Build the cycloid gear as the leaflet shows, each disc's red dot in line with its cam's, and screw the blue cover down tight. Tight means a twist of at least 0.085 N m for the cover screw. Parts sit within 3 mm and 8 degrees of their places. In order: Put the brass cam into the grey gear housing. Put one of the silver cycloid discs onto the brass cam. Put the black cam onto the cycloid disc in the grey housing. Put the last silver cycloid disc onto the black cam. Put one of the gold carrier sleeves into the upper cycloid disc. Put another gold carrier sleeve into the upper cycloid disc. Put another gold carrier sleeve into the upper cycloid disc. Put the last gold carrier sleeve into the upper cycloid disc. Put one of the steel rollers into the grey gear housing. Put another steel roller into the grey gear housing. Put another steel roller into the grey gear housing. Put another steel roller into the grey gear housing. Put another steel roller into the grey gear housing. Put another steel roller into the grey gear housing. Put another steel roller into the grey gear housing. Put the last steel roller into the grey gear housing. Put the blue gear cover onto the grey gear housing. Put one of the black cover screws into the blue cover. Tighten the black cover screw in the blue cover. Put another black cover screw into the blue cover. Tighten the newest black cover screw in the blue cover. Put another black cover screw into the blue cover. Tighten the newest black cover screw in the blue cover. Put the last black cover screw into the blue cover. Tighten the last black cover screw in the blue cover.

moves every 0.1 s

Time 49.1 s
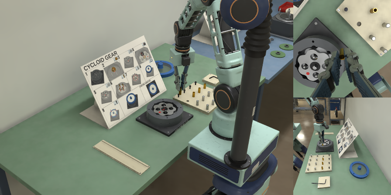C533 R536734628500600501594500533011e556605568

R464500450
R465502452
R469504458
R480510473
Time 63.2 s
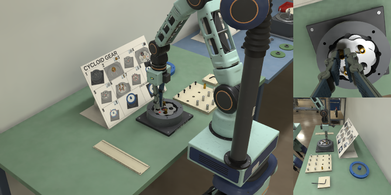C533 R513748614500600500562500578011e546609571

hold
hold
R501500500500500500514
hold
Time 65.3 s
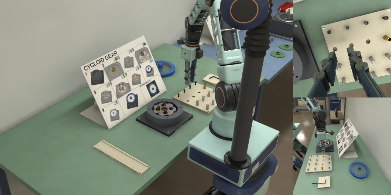C533 R553739654500600499562501578025e563614588

R544500544
R540506540
R533516533
R522525523
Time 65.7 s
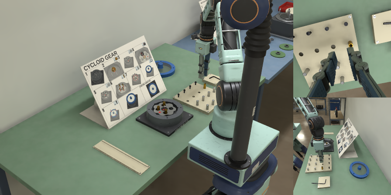C533 R571742671500600499562501578025e570623600

R509531511
R501532502
R499526499
R499517499
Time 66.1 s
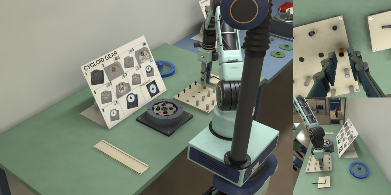C533 R574754674500600499562500578025e571630606

hold
hold
R500500500
hold
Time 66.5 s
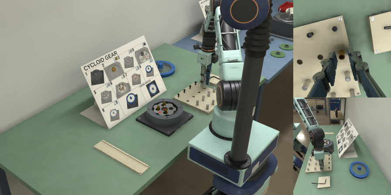C533 R573756674500600500562500578025e571630607

R500500500500500500475
hold
hold
hold
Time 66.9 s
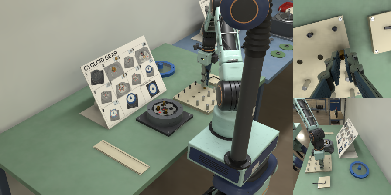C533 R573756674500600500562500578011e571630607

hold
hold
R500495500
R500487500
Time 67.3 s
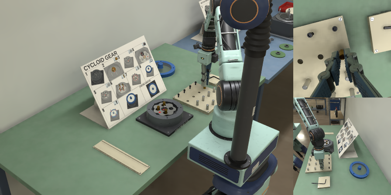C533 R573754674500600500562500578011e571630607

R500474500
R500461500
R495457493
R486462482
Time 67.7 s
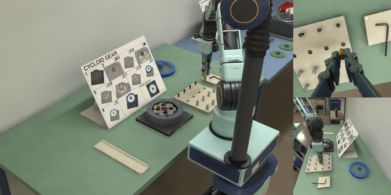C533 R572738672500600500562499578011e571623600

R476475469
R468489459
R464498453
R462500451
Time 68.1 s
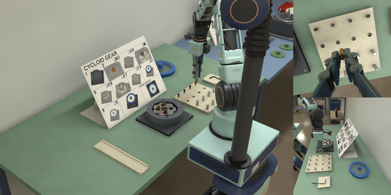C533 R558734654501600501562499578011e566612586

R463500451
R463500451
R462499451
R462499451
